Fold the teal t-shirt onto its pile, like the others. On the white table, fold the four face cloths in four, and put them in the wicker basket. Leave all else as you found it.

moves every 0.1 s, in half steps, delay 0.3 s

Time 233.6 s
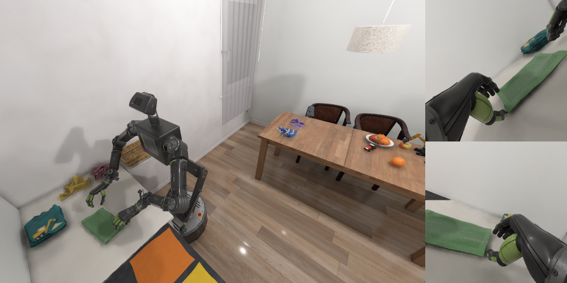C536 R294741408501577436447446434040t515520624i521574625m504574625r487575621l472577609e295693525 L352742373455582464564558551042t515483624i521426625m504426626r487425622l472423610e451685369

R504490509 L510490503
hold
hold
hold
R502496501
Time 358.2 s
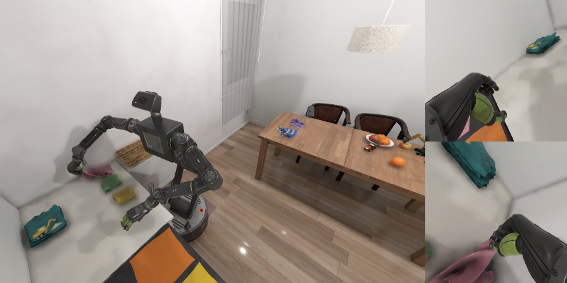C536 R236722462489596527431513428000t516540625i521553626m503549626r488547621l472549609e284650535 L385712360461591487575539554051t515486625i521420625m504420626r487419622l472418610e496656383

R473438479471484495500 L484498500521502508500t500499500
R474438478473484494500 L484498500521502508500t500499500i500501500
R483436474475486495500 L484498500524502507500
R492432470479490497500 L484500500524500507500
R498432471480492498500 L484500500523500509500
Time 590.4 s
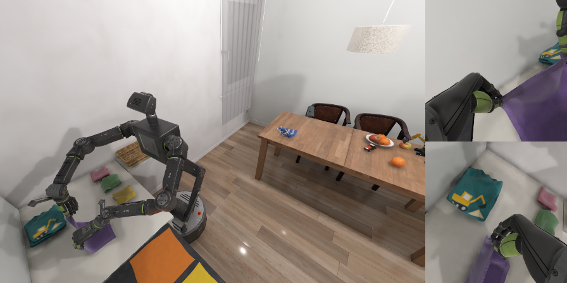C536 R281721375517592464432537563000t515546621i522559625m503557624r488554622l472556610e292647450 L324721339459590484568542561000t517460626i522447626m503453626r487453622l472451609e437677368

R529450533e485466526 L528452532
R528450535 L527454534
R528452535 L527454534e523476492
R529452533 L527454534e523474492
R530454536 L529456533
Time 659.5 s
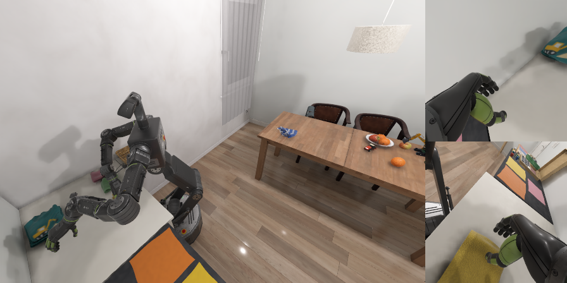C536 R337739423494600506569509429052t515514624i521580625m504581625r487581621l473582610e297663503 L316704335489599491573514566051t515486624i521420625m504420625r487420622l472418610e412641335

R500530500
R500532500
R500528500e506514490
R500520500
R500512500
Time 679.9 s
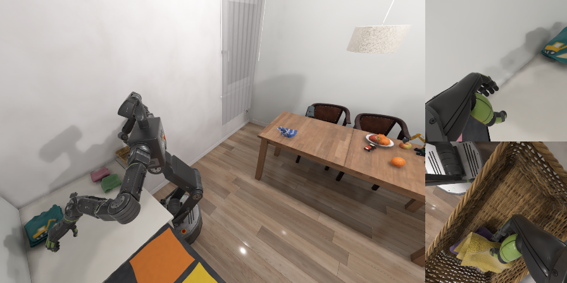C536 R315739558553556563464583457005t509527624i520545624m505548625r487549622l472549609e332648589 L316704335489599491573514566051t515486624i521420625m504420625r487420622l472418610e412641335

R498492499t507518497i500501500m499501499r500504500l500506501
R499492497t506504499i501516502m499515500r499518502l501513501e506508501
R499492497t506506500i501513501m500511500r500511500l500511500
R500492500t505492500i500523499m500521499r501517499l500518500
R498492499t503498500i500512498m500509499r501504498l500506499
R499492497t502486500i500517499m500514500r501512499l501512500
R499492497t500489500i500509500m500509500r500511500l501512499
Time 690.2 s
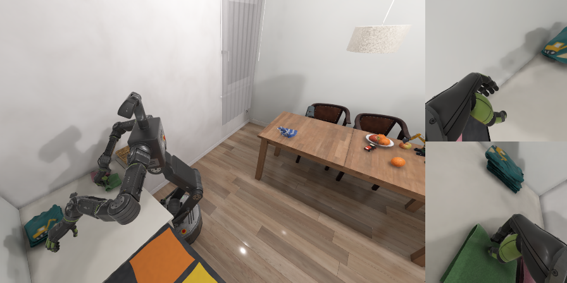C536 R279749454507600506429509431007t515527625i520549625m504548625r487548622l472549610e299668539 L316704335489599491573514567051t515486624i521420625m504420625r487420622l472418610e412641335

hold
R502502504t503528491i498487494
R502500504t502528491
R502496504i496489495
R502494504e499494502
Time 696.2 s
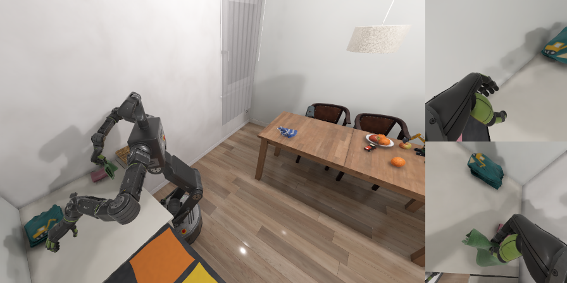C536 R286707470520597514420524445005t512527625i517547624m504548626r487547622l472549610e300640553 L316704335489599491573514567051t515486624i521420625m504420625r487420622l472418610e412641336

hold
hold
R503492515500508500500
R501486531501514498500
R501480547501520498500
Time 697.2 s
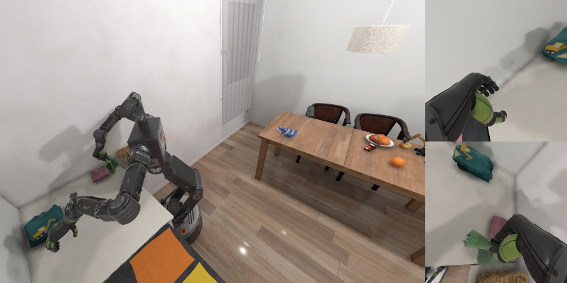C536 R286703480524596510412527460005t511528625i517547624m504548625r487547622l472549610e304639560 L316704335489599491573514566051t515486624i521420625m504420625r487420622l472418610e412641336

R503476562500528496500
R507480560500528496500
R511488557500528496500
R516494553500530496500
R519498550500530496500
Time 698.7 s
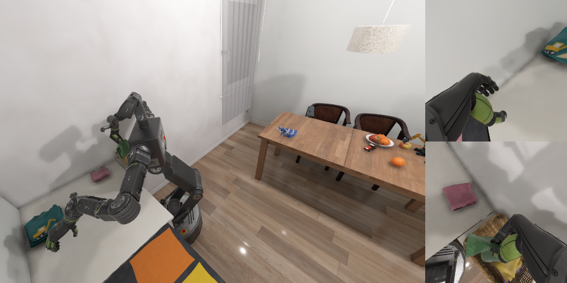C536 R296696523534593486414537535004t508528625i518546624m504548625r487548622l472549610e334641590 L316704335489599491573514566051t515486624i521420625m504420625r487420622l472418610e412641335

R532528525499528495500
R528526516499522495500
R521518512498516496500
R510508506
R503502502500504500500
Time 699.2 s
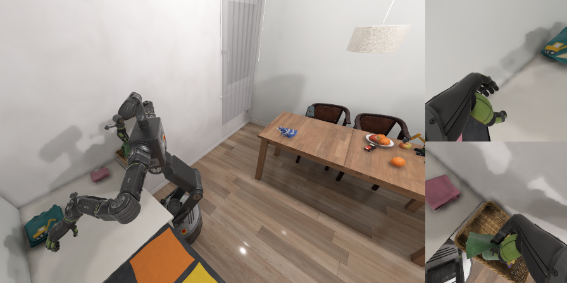C536 R302700532533591475427541554004t507528624i518546624m504548625r487548622l472549610e346645595 L316704335489599491573514566051t515486624i521420625m504420625r487420622l472418610e412641336

hold
hold
hold
hold
hold
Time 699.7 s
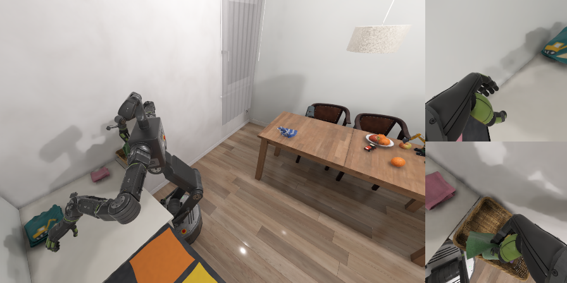C536 R304702533532591473431542558004t507528624i518545624m504548625r487548622l472549610e349646596 L316704335489599491573514567051t515486624i521420625m504420625r487420622l472418610e412641336

hold
hold
hold
hold
hold
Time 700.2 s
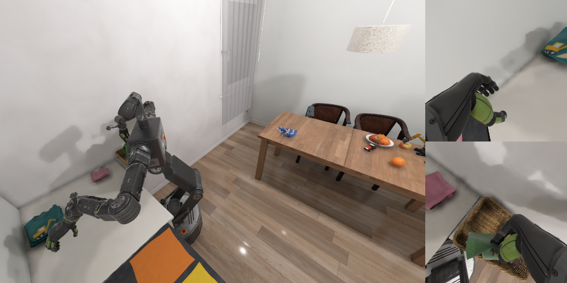C536 R304702533532591473430542558004t507528624i518545624m504548625r487548622l472549610e349646596 L316704335489599491573514566051t515486624i521420625m504420625r487420622l472418610e412641335

hold
hold
hold
hold
hold
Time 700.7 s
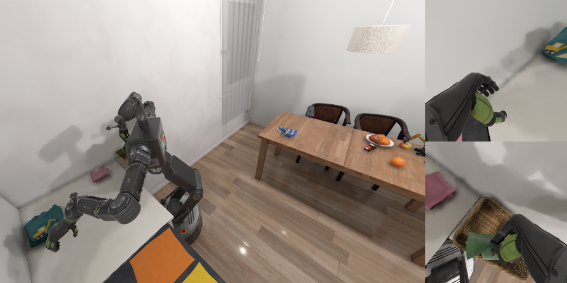C536 R304702533532591473430542558004t507528624i518545624m504548625r487548622l472549610e349646596 L316704335489599491573514566051t515486624i521420625m504420625r487420622l472418610e412641335

hold
hold
hold
hold
hold
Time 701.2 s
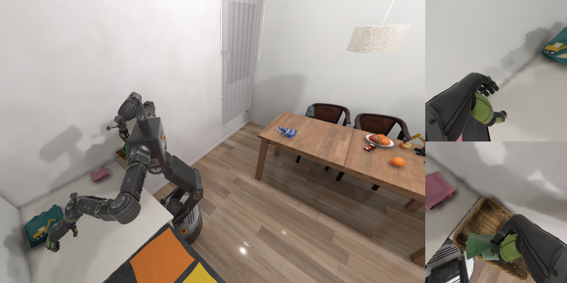C536 R304702533532591473430542558004t507528624i518545624m504548625r487548622l472549610e349646596 L316704335489599491573514566051t515486624i521420625m504420625r487420622l472418610e412641335

hold
hold
hold
hold
hold
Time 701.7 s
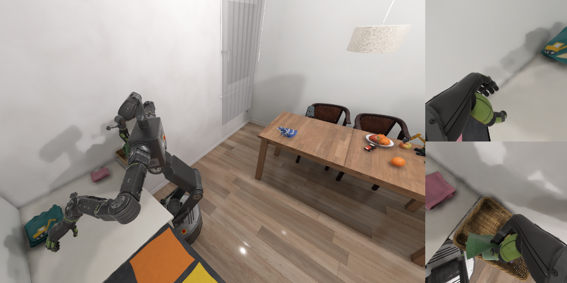C536 R304702533532591473430542558004t507528624i518545624m504548625r487548622l472549610e349646596 L316704335489599491573514566051t515486624i521420625m504420625r487420622l472418610e412641335

hold
hold
hold
hold
hold
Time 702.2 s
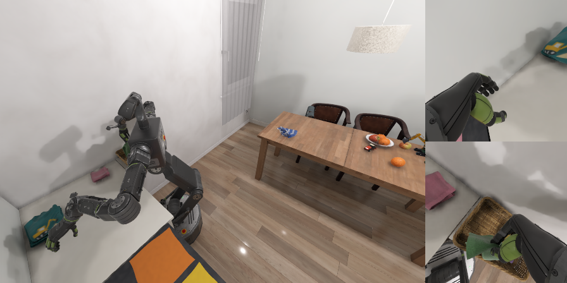C536 R304702533532591473430542558004t507528624i518545624m504548625r487548622l472549610e349646596 L316704335489599491573514566051t515486624i521420625m504420625r487420622l472418610e412641335

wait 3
R501508498
R501520498
R502532497
R501538494
R505540491
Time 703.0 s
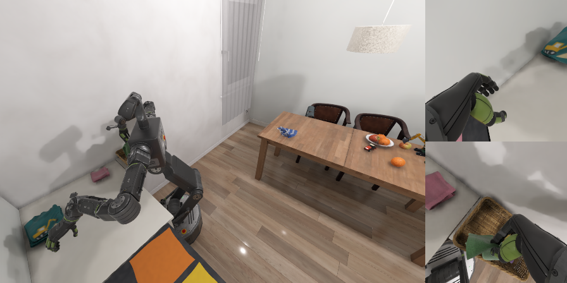C536 R304703533532591473430542558004t507528624i518546624m504548625r487548622l472549610e349646596 L316704335489599491573514566051t515486624i521420625m504420625r487420622l472418610e412641335

R510542490
R512540491
R511540493
R504540498e486500496
R495540504e486500496
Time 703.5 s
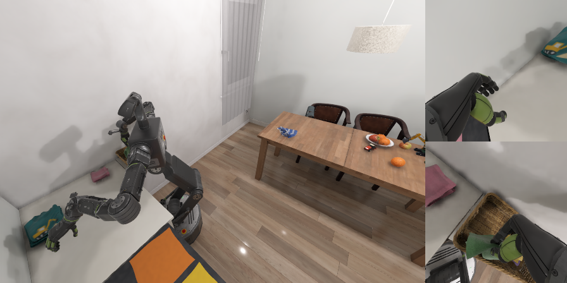C536 R305713531533591473430542558004t507528624i518545624m504548625r487548622l472549610e346647595 L316704335489599491573514566051t515486624i521420625m504420625r487420622l472418610e412641336

R486538513e490500497
R480536518
R479530520502500501500
R479530520
R479532520502500504500
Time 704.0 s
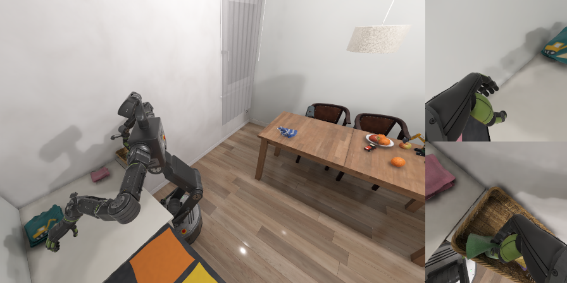C536 R305724531533590473431543558004t507528624i518545624m504548625r487548622l472549610e343647594 L316704335489599491573514566051t515486624i521420625m504420625r487420622l472418610e412641335

R476532521
R476530521502500504500
R476528521504500505500
R479530520505500507500
R477530519507502508500
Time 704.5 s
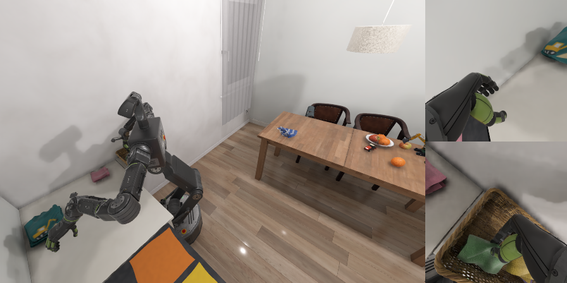C536 R299733536531591474430541558004t507528624i518546624m504548625r487548622l472549610e341649593 L316704335489599491573514566051t515486624i521420625m504420625r487420622l472418610e412641335

R477530519507502508500
R479526520508500509500
R484522516508500509500
R489514512505500507500
R494508506502500504500
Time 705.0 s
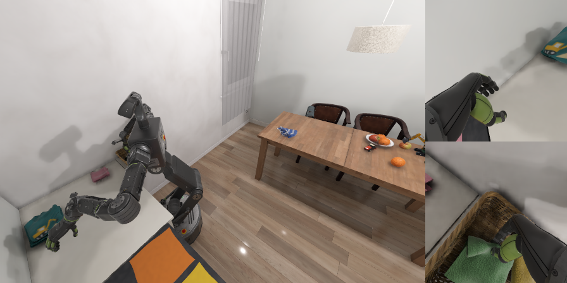C536 R292742541526594478428534560004t507528624i518546624m504548626r487548622l472549610e338650591 L316704335489599491573514566051t515486624i521420625m504420625r487420622l472418610e412641335

hold
R500498500
hold
hold
hold
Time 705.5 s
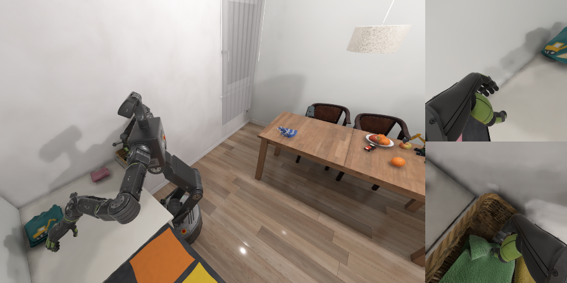C536 R289746544521596482426528561004t507528624i518546624m504549626r487548622l472549610e336652590 L316704335489599491573514566051t515486624i521420625m504420625r487420622l472418610e412641335

hold
R498498503498500499500
R494496506496500495500
R491494508496500495500
R493494508496502495500r500499499
R498494503t509523494i502495497m500496497r500502499l500503500
R503494499t508514498i502503500m500504499r500508500l499506500
R504494498t508503500i502511501m500514500r500514500l500515500
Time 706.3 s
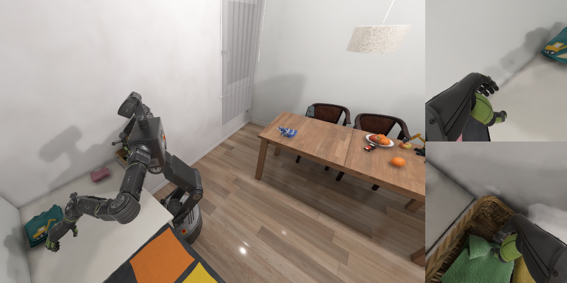C536 R288745545524595480427532561004t507528624i518546624m504549626r487548622l472549610e336651591 L316704335489599491573514566051t515486624i521420625m504420625r487420622l472418610e412641335

R504494498t507505500i502511501m500509499r501509500l500507500
R503494499t507494500i502519500m501516499r501509499l500512500
R504494500t504498499i502512499m500506499r500505500l501506499
R505492499t502488500i501516499m500511500r500510500l501514500
R504492498t499491500i500507500r500511500
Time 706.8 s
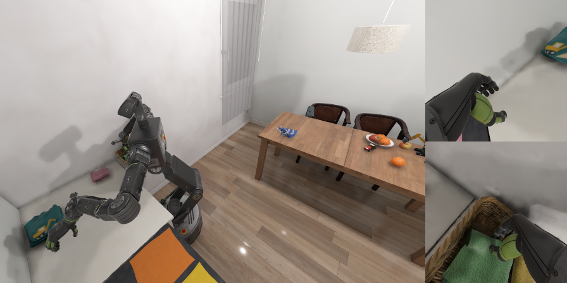C536 R288744545525594479428533561013t514532624i521559626m504560625r488560622l472560610e337651591 L316704335489599491573514566051t515486624i521420625m504420625r487420622l472418610e412641335

Rt498493500i499503500l500508500
Rr500504500
Ri499499500
Rt500499500m500501500r500501500l500501500
R502490501502500501500l500501500
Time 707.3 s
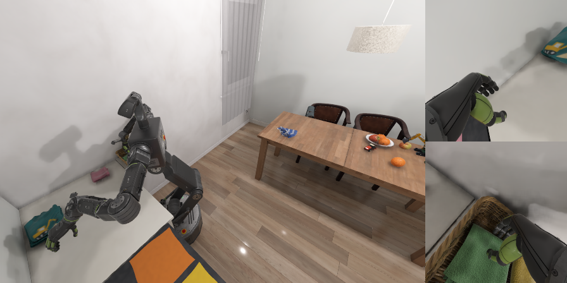C536 R289743544525595479428533561038t515521624i521574625m504573625r488573621l473575610e337651591 L316704335489599491573514566051t515486624i521420625m504420625r487420622l472418610e412641335

R500480500504500505500t500497500i500502500m500503500r500503500l500503500
R499466502505500507500m500502500
R500458500507498508500t500497500i500503500m500502500
R502456497506496506500r500501500l500501500
R501456494506496506500m500501500r500501500l500501500
R502456492504494505500
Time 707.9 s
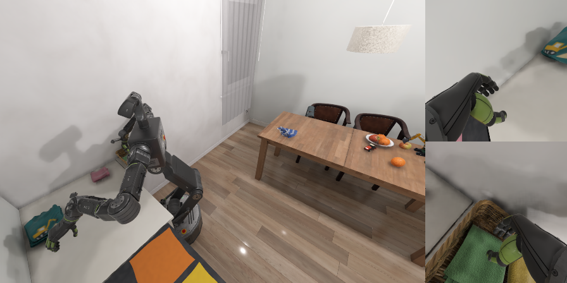C536 R288738545521596482427528562042t515518624i521575625m504576625r488576622l473578609e339650592 L316704335489599491573514566051t515486624i521420625m504420625r487420622l472418610e412641335

R503456490504492505500t500499500i500501500m500501500r500501500l500501500
R503456490503492506500
R503458490503494506500
R502466492502496504500
R501476494503496502500
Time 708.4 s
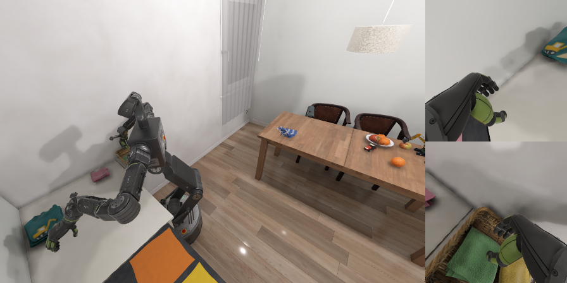C536 R288726543517598487422521559045t515517624i521577625m504577625r488577621l472579609e342648594 L316704335489599491573514567051t515486624i521420625m504420625r487420622l472418610e412641335

hold
R500494500
hold
hold
R496498486500492500500r500501500l500501500
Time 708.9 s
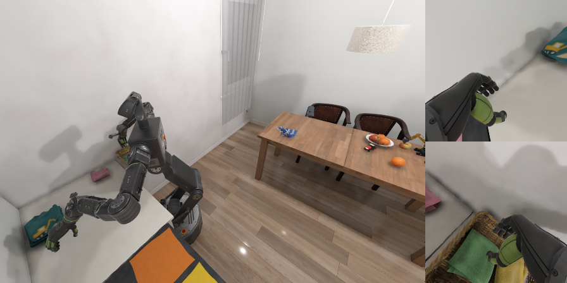C536 R289720541514599490419517556046t515516624i521577625m504577625r488578621l472580609e344648594 L316704335489599491573514566051t515486624i521420625m504420625r487420622l472418610e412641335

R489496471500484500500
R481494452499474502500e462490482 Le502500501
R476492442499468502500t500499500m500501500
R474490437501464503500
R475492435502464501500
R474494437499464502500
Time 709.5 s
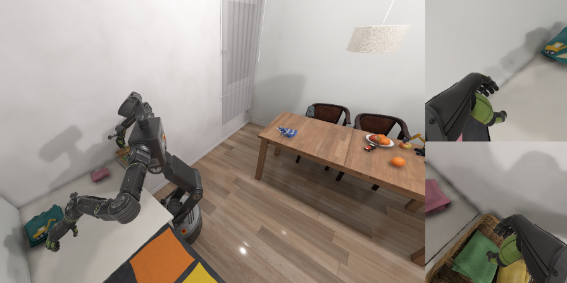C536 R287719536515599492413517547046t515516624i521577625m504577625r488578621l472580609e339647592 L316704335489599491573514566051t515486624i521420625m504420625r487420622l472418610e412641335

R472496440499464502500
R469504445501464503500
R464510451501464503500
R462512455498466503500
R462512455498464503500e467496469
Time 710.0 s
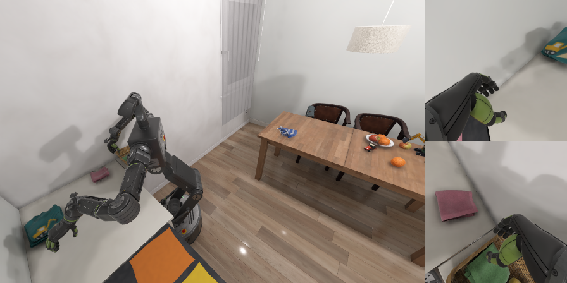C536 R279718519516599497403516516047t515516624i521577625m504578625r488578621l472580609e326645585 L316704335489599491573514567051t515486624i521420625m504420625r487420622l472418610e412641335

R464514454499464502500
R464512454499464502500
R464512454498466503500
R462514455500466504500
R456520452500466504500
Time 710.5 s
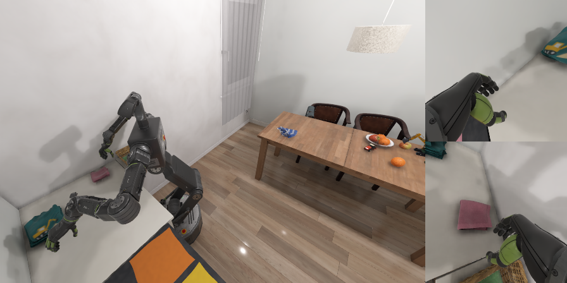C536 R269722506514599502403514483047t515516624i521577625m504578625r488578621l472580609e316645576 L316704335489599491573514566051t515486624i521420625m504420625r487420622l472418610e412641335

R449526448498468503500
R446532446498470503500e458510436
R442536445498472503500
R440536444498472503500
R445534447498472503500
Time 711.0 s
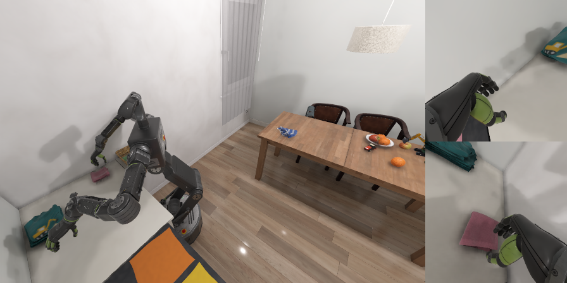C536 R257727492511599506413512453047t515516624i521577625m504578625r488578621l472580609e307647564 L316704335489599491573514567051t515486624i521420625m504420625r487420622l472418610e412641335

R453528457498476503500
R467520469498484503500
R485510487498492503500
hold
hold
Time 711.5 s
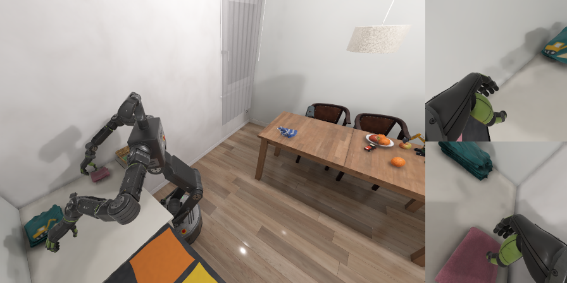C536 R242737478507600507427510432047t515516624i521577625m504578625r488578621l472580609e298654546 L316704335489599491573514567051t515486624i521420625m504420625r487420622l472418610e412641336

hold
hold
hold
R502506501
R502514501
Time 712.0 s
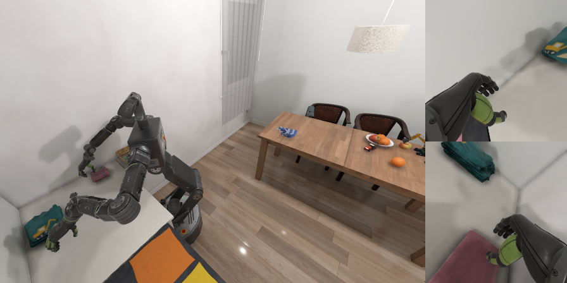C536 R239738476506600506430508430047t515516624i521577625m504578625r488578621l472580609e297656544 L316704335489599491573514567051t515486624i521420625m504420625r487420622l472418610e412641336

R502524501
R502530501
R503534499
R503532499
R504526500e497512485
R503518502500500500500
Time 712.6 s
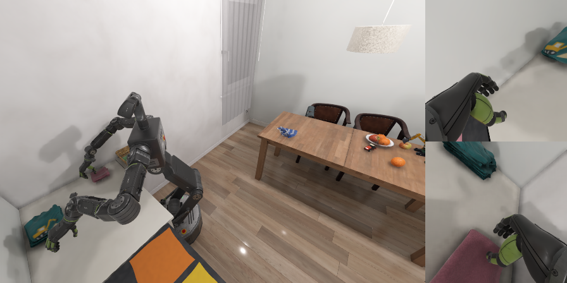C536 R239743475506600506430508430047t515516624i521577625m504578625r488578621l472580609e297659542 L316704335489599491573514567051t515486624i521420625m504420625r487420622l472418610e412641336

R502508501
hold
hold
R502502501t501500501
R502504501
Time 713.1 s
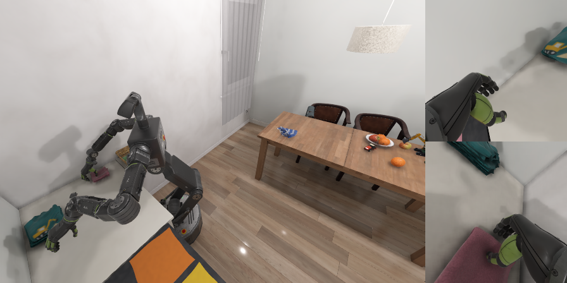C536 R240749475506600506430509429047t514516624i521577625m504578625r488578621l472580609e297662539 L316704335489599491573514566051t515486624i521420625m504420625r487420622l472418610e412641336

hold
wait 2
R504504505t501504500i500499501m500499500r500494500l500494500
R506504506t501510499i500496500m500498500
R508504507t500505500m500495500r500496500l500496500
R506502506t501506499m500498500r500497500l500497500
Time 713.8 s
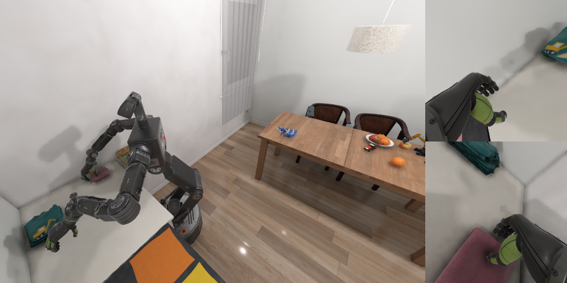C536 R239750475506600506430509430048t515515625i521577625m504578625r488578621l472580609e297662539 L316704335489599491573514567051t515486624i521420625m504420625r487420622l472418610e412641336

R504502505t501504500i500496500m500496500
R504504505i500499500m500499500r500496500l500497500
R506502506t501510498i500496499m500497499l500497500
R506502506t501505500i500496500m500495500r500495500l500495500
R506502506t501504500r500496500
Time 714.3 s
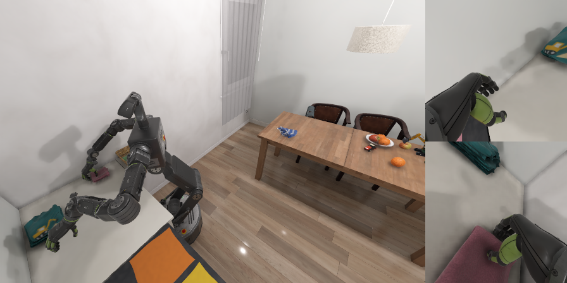C536 R240750476506600506430509430038t514520624i521572625m504574625r488571621l472573609e297662540 L316704335489599491573514566051t515486624i521420625m504420625r487420622l472418610e412641335

R506502506t501508501i500493501m500491501r500495500l500495500
R505504507t501507499i500498500m500499500r500498500l500498500
R505504507t502516496i500493498m500497498r500497500l500497500
R506504506t503524492i500489496m500494497r500496500l500496500
R506504506i500489497
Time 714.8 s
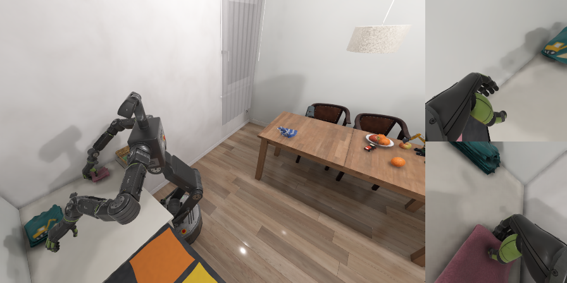C536 R241749477506600506430509429025t514526625i521566625m504566626r488565622l472567609e298662541 L316704335489599491573514566051t515486624i521420625m504420625r487420622l472418610e412641335

Rt502516495
R506502506t501511496
R508504507t501512496r500499500l500499500
R507504508m501497500r500498500l500498500
Rt501512496i500493498
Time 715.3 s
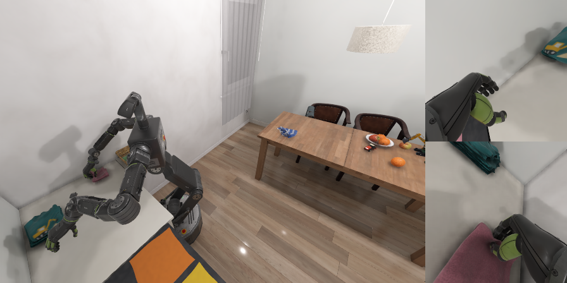C536 R242749477506600506430508429008t516538622i521560624m504562623r488561622l472563609e298661542 L316704335489599491573514567051t515486624i521420625m504420625r487420622l472418610e412641335

Rm500496500r500498500
Rt501512495i499492498m500496499l500499500
Rt501513495r500498500
Ri499491498m500496499l500499500
hold
Rl501499500
Rt502514495i500490497m500495499r500499500l501499500
Rr500498500
